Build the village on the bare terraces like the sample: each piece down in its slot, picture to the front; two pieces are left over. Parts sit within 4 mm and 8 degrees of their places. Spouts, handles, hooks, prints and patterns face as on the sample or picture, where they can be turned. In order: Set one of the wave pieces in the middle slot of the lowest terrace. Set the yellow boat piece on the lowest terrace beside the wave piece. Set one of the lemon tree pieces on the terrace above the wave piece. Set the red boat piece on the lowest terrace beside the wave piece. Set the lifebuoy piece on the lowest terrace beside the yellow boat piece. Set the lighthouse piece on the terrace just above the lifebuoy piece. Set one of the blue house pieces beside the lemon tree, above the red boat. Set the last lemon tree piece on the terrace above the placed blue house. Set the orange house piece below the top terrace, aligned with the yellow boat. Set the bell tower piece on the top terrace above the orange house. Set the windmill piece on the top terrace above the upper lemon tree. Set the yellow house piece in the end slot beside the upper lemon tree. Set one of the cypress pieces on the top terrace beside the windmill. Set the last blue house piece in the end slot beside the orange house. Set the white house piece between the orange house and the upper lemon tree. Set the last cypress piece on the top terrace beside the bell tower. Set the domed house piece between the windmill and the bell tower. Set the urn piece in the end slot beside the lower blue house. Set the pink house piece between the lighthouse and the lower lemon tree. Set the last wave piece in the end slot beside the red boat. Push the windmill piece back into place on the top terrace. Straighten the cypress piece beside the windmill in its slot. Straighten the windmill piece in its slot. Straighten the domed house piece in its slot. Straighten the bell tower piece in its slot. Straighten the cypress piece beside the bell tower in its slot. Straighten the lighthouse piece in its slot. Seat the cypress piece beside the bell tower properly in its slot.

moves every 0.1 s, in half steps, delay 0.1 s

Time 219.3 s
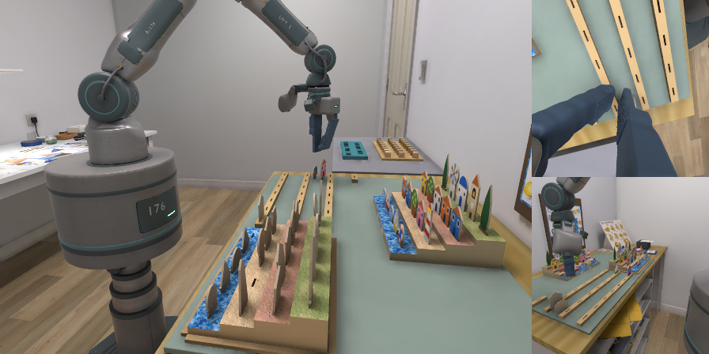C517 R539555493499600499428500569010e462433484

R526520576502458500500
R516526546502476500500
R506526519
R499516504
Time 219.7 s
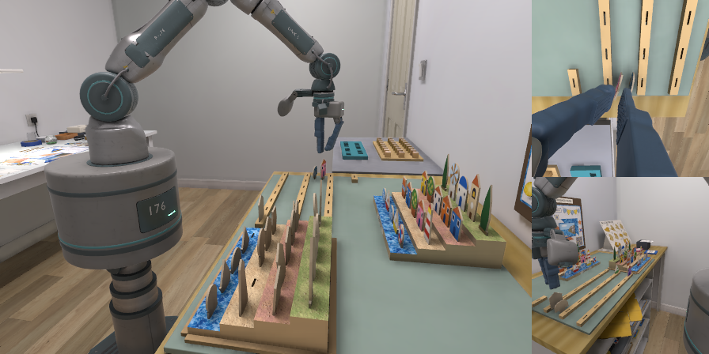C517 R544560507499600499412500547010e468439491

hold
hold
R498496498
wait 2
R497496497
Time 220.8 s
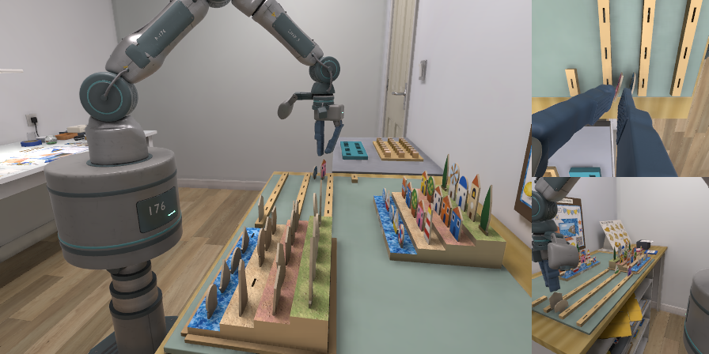C517 R544562507500600500412500548010e469440492

R498532498
R498536498
R498534498500500500500
R500532498
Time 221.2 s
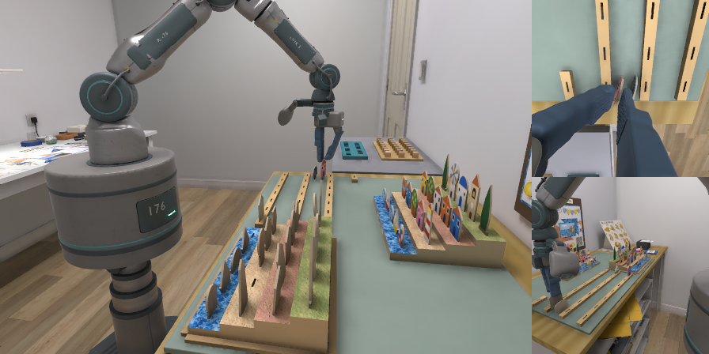C517 R544568507499600500412500548010e471443492

R500522498
R500512498
hold
hold
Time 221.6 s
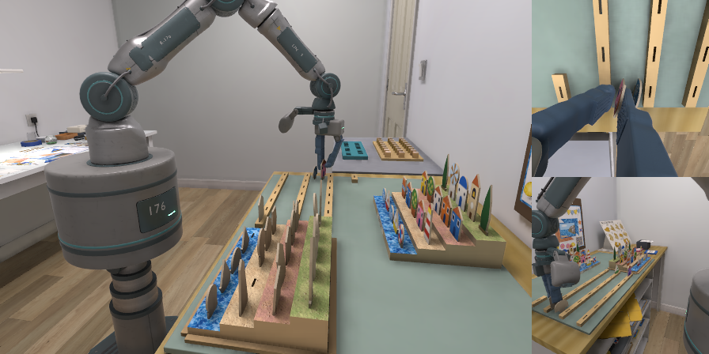C517 R544573506499600500412499548010e474446492

R498498498500500500490
hold
hold
R498496500
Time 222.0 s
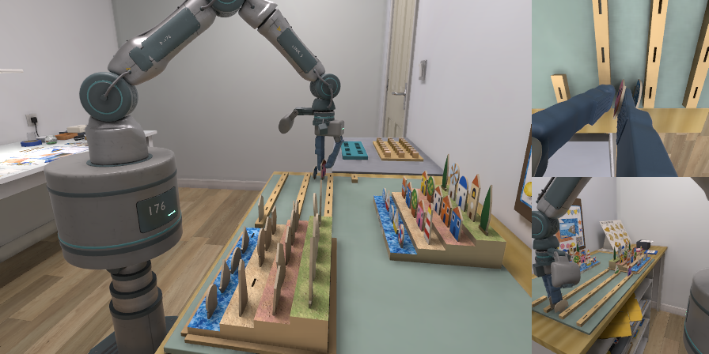C517 R544573506499600500412499548007e474446492

hold
hold
R498496498
R498488498
R498476498
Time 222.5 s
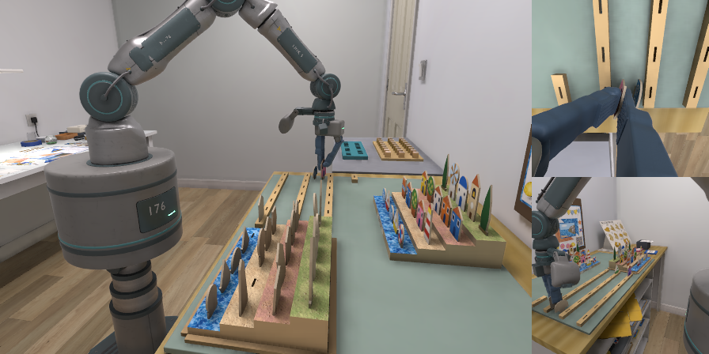C517 R544573506499600500412499548002e474446492

R498466498
R498462500
R498474500
R496488501
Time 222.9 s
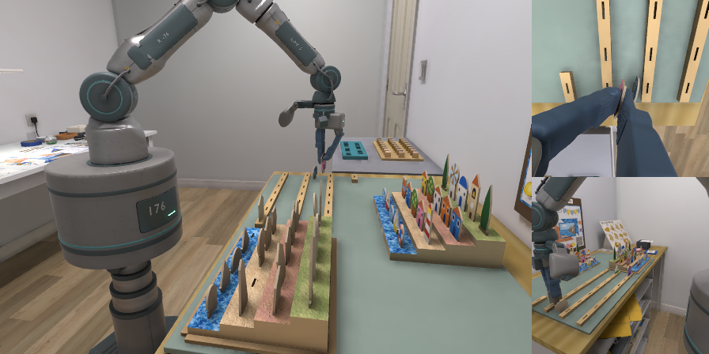C517 R544567506499600500412500548002e472444492

hold
hold
R498476498500504500500
R497454497500510500500
R497422495500518500500
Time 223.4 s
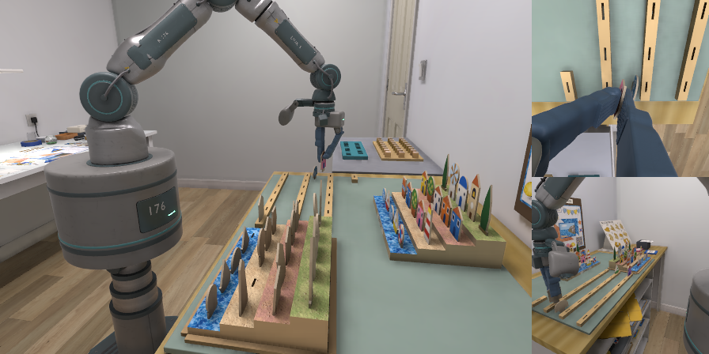C517 R544566506499600500413499549002e471443492

R494404491500524500500
R492390481500530500500
R487394466500536500500
R479420439500538500500
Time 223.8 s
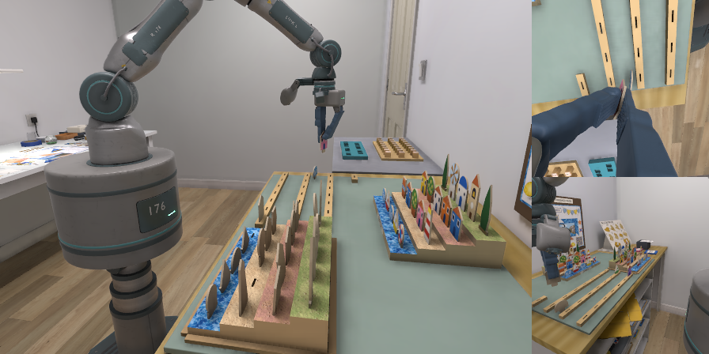C517 R544551505499600500420500560002e463435489

R470450414500540502500
R462476398500542502500
R461484392500544500500
R460488390498546500500
